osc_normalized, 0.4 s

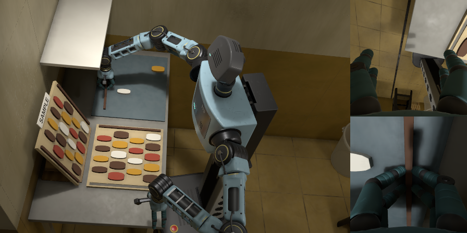R 449 -522 25, 0 0 -100, 99 -15 0, 7, tips 19 -11 131, 19 12 131, -19 12 131, -19 -12 131. L 322 270 171, 0 0 -100, 0 -100 0, 112, tips 19 66 131, 19 -66 131, -19 -66 131, -19 66 131. Base. Camera 524 830 1628, -20 -55 -81, -97 20 11

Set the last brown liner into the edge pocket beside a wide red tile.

[-0.027, 0.108, 0.144, 0.000, 0.002, 0.056, 1.00, 0.000, 0.000, 0.000, 0.000, 0.000, 0.000, 0.000, 0.000, 0.000, 0.000, 0.000, 0.000, 0.000, 0.000, 0.000, 0.000, 0.000, 0.000, -1.00, 0.000, 0.000, 0.000, 0.000, 0.000, 0.000, 0.000, 0.000, 0.000, 0.000, 0.000, 0.000, 0.000, 0.000, 0.000]
